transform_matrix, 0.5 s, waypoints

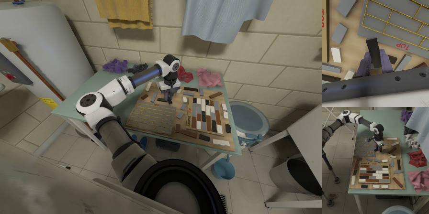R 711 128 850, 1 0 -100, -60 80 0, 22. Base. Camera 244 24 1315, 62 20 -76, 31 -95 0
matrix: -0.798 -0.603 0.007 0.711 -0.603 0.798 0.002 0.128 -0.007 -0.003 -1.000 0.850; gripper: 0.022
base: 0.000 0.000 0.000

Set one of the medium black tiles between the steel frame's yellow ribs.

matrix: -0.325 -0.946 -0.002 0.639 -0.946 0.325 -0.001 0.182 0.002 0.001 -1.000 0.848; gripper: 0.000
